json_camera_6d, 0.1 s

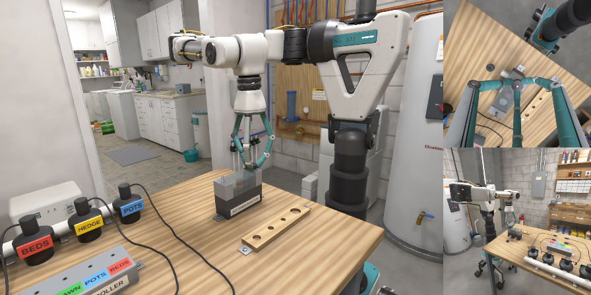R 83 48 679, 7 95 30, 68 18 -71, 21, tips 0 -16 198, 14 8 198, -15 9 199. Base. Camera 365, -7 -95 -30
{"arm": {"position": [0.083, 0.048, 0.679], "rotation": [0.730, -0.255, 0.634, 0.680, 0.180, -0.711], "gripper": 0.021, "thumb": [0.000, -0.016, 0.198], "index": [0.014, 0.008, 0.198], "middle": [-0.015, 0.009, 0.199]}, "base": [0.000, 0.000, 0.000]}

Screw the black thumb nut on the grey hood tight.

{"arm": {"position": [0.082, 0.048, 0.678], "rotation": [0.642, -0.276, 0.716, 0.764, 0.146, -0.628], "gripper": 0.008, "thumb": [0.000, -0.017, 0.198], "index": [0.015, 0.008, 0.198], "middle": [-0.016, 0.009, 0.199]}, "base": [0.000, 0.000, 0.000]}
